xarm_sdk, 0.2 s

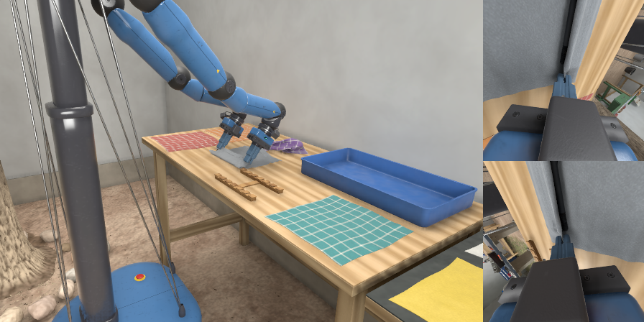R 483 -104 28, -59 0 -81, 81 0 -59, 3. L 481 113 27, -58 1 -82, -82 -1 58, 2. Base. Camera -265 -1200 478, 52 79 -32, 84 -54 1
right.set_servo_cartesian([482.7, -103.9, 27.9, -144.2, -0.1, 90.2])
right.set_gripper_position(23)
left.set_servo_cartesian([481.0, 112.9, 27.4, 144.6, 0.5, -90.0])
left.set_gripper_position(21)
base.move(0.0, 0.0, 0.0)

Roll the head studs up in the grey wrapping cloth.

right.set_servo_cartesian([483.0, -103.9, 25.5, -143.9, 0.0, 90.1])
right.set_gripper_position(46)
left.set_servo_cartesian([482.7, 112.6, 25.1, 144.3, 0.3, -90.0])
left.set_gripper_position(46)
base.move(0.1, 0.1, 0.0)
